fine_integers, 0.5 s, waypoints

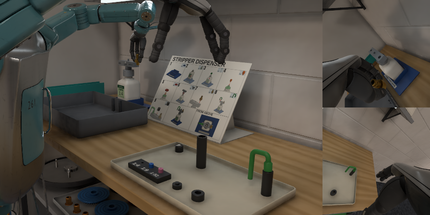R 502 -281 334, 0 0 -100, 100 0 0, 96, tips 15 -12 123, 21 106 124, 4 106 125. L 439 575 253, -2 3 -100, 43 -90 -3, 19, tips 15 -29 124, 24 -62 125, 7 -63 125. Base. Camera 396 -869 381, 10 97 -23, 100 -10 1
50153,-28053,33366,-22214,-22213,0,9600,1505,-1192,12311,2121,10563,12425,405,10616,12531,43891,57501,25264,-30344,-6853,286,1872,1548,-2895,12419,2408,-6191,12503,677,-6345,12525,0,0,0

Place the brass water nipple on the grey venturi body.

50130,-28082,33412,-22213,-22213,2,9600,1501,-1190,12311,2123,10560,12426,403,10614,12531,42603,67413,27311,-27912,-11660,698,441,1638,-3968,12157,2300,-5604,12321,646,-5757,12307,-36,55,1
